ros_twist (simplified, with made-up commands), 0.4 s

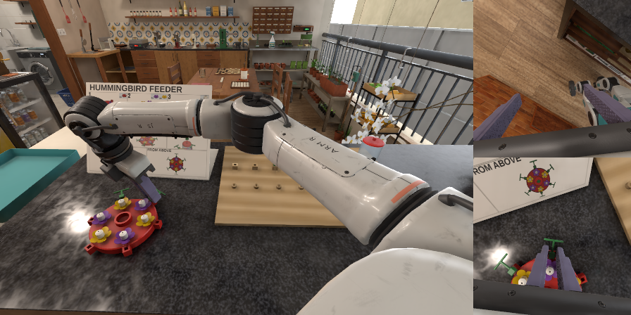R 593 -140 39, 7 -24 -97, -96 -29 0, 17. L 352 408 278, 0 0 -100, 0 -100 0, 128. Base. Head -40 34. Camera 137 -57 437, 63 -53 -56, -65 -76 0

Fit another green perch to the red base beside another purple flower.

right_twist: {linear: {x: -0.012, y: -0.038, z: 0.091}, angular: {x: 0.00, y: 0.00, z: 0.04}}
right_gripper: {position: 0.028}
left_twist: {linear: {x: 0.000, y: 0.000, z: 0.000}, angular: {x: 0.00, y: 0.00, z: 0.00}}
left_gripper: {position: 0.128}
cmd_vel: {linear: {x: 0.000, y: 0.000}, angular: {z: 0.000}}
head: {pan: 0.00, tilt: 0.00}
